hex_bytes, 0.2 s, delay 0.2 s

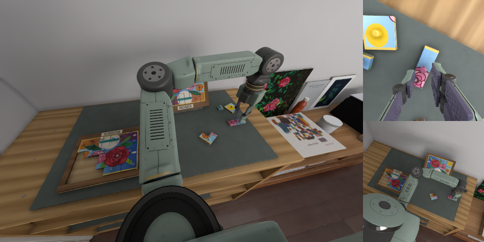R 276 401 413, 0 100 0, 59 0 -81, 28. Base. Camera 466, 0 73 68, 100 0 0

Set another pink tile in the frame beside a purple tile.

801800864800800800FFF800800800
